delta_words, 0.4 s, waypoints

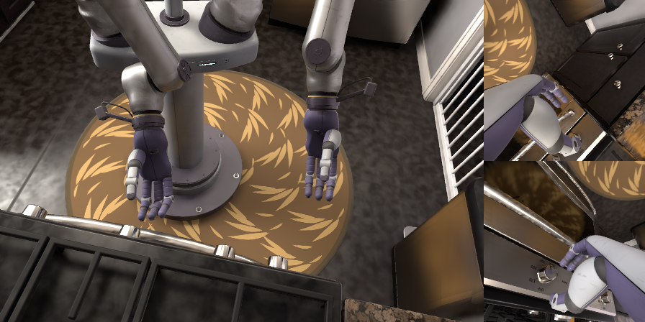R -139 634 316, -1 -10 -99, 26 96 -10, 56, tips 17 15 137, 26 87 138, 6 88 138, -15 89 134. L 217 601 357, -17 12 -98, -27 -96 -8, 72, tips 16 -7 137, 27 -95 138, 6 -96 138, -16 -96 134. Camera 1497, 7 83 56, 100 -9 0

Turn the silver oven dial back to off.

R left 2 down 4 near 4 tipaway 0 close 4t500503500i500497500m500499500r500497500 L right 0 open 1t500500500i500499500m500500500r500500500
